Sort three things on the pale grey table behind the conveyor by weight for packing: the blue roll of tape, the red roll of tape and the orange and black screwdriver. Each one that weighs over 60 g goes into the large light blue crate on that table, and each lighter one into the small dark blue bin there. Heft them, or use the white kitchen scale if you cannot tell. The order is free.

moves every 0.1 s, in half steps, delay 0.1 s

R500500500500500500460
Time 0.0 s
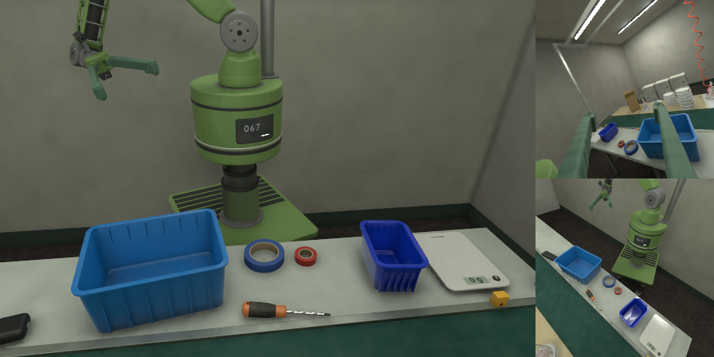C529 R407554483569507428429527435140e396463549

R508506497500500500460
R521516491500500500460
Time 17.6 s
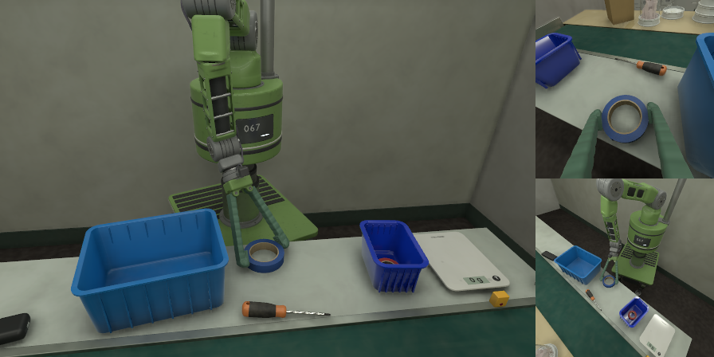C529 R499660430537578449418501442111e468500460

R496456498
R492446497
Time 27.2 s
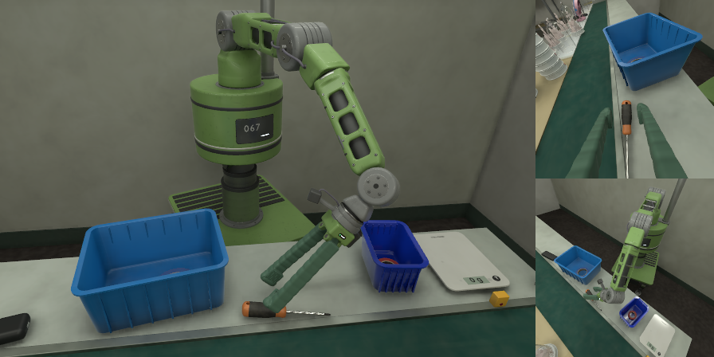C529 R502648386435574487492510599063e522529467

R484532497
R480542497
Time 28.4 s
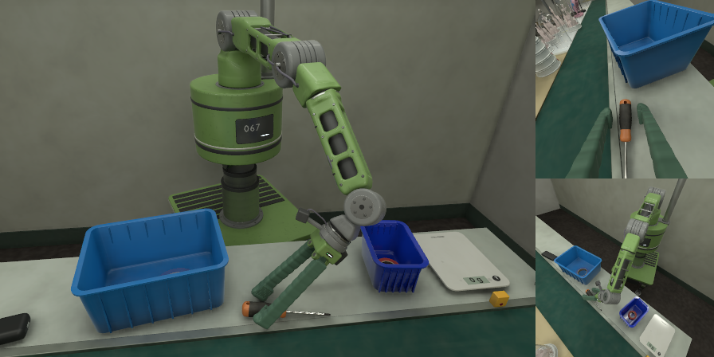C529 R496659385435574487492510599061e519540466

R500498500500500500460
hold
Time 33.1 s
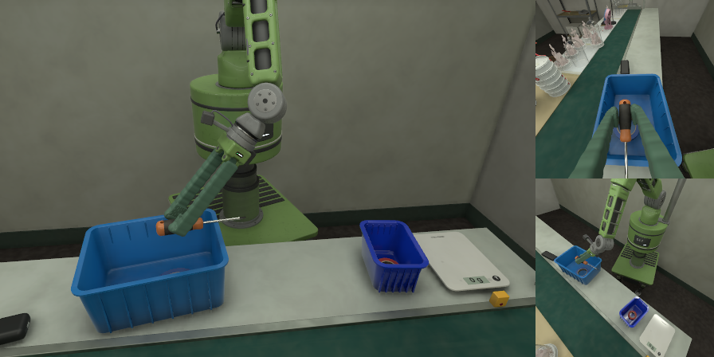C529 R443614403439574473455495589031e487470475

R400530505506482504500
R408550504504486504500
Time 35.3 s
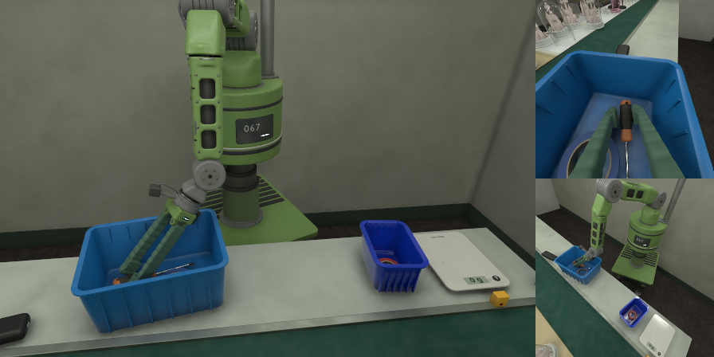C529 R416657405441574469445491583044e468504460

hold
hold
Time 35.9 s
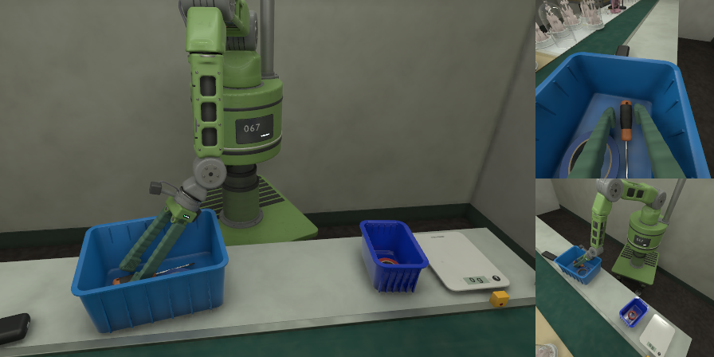C529 R418653405441574469445491583048e469500460

R533426518
R537414520
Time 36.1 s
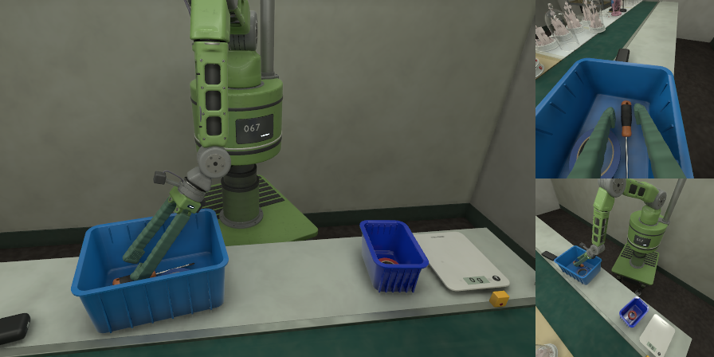C529 R421645407441574469445491583048e472492463

R538410522
R540410521
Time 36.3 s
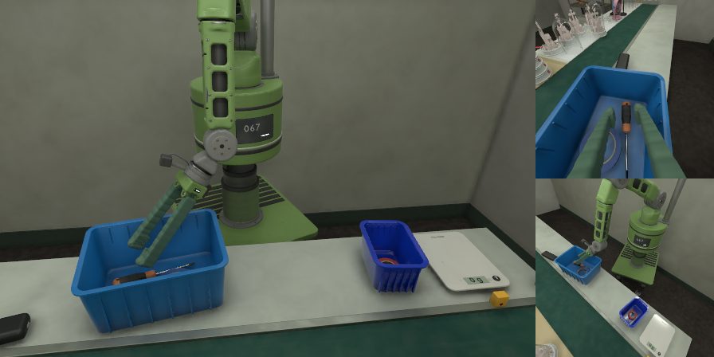C529 R426635409441574468445492583048e475482467

R540410521
R537416520
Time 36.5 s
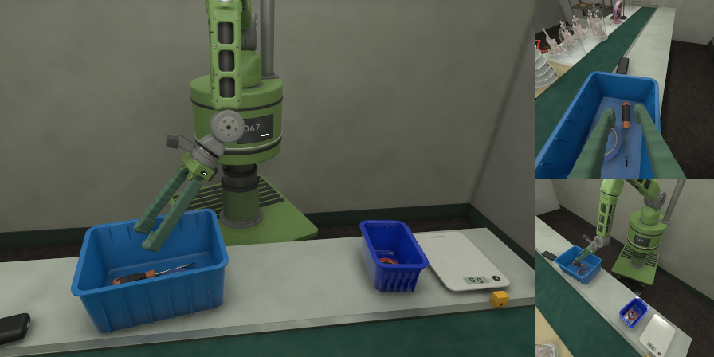C529 R430625412441574468445492583048e478473473

R531426516
R523446511
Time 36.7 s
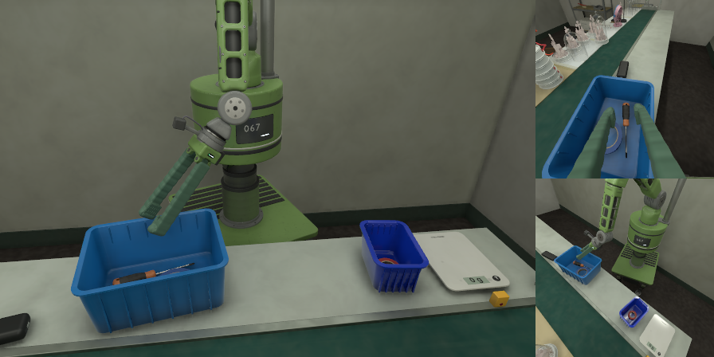C529 R434616414441574468445492583048e480466478

R515468507
R506486504
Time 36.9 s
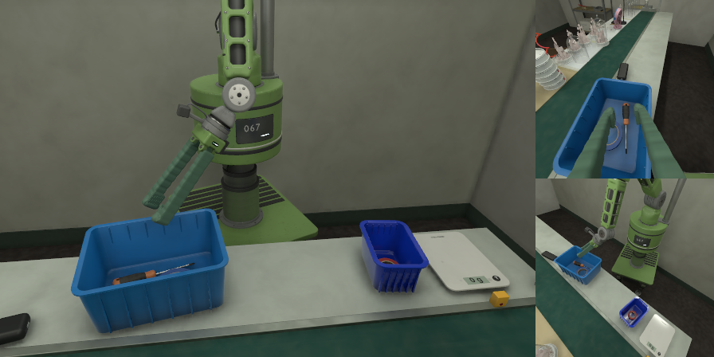C529 R436613415441574469445491583048e482463480

R502496500
hold
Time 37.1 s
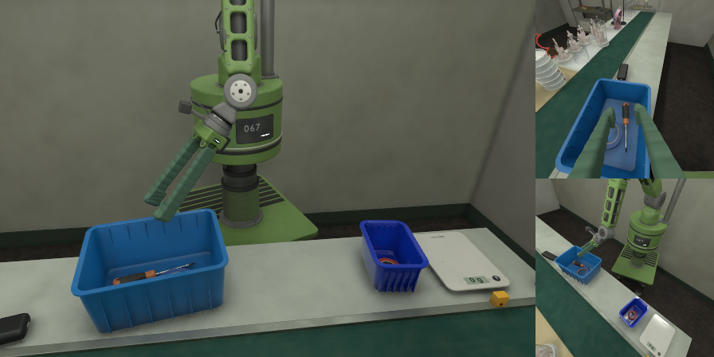C529 R436612415441574469445491583048e482463481

hold
hold
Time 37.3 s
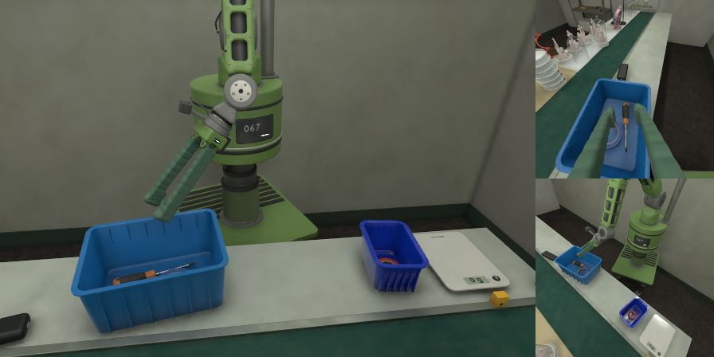C529 R436612415441574469445491583048e482463481

hold
hold
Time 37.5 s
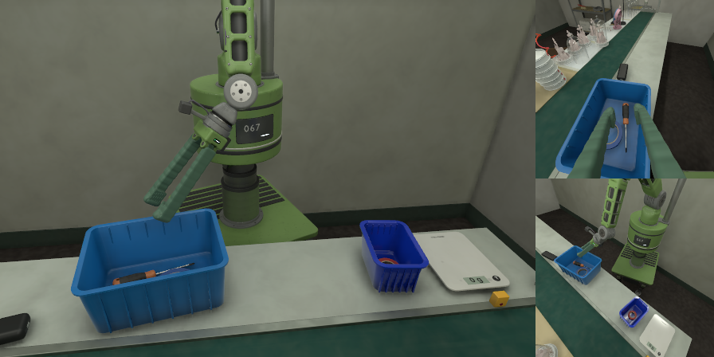C529 R436612415441574469445491583048e482463480

hold
hold
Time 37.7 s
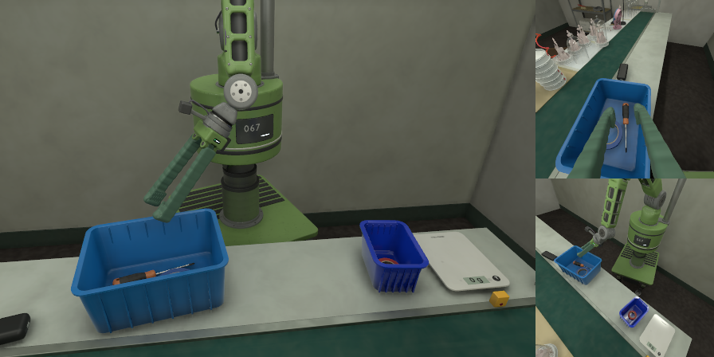C529 R436612415441574469445491583048e482463480

hold
hold
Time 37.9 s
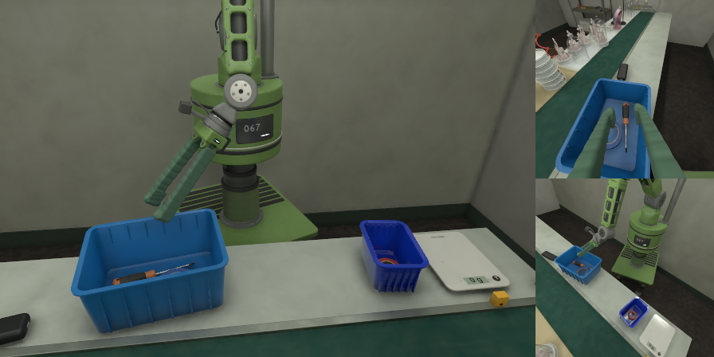C529 R436612415441574469445491583048e482463480

done
